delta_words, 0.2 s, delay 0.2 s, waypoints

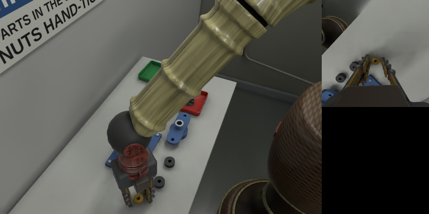R -58 647 276, 0 100 -1, -89 -1 -45, 37. Camera 670, 0 73 68, 100 0 0

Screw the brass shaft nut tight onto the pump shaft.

R right 0 tipaway 0 close 18
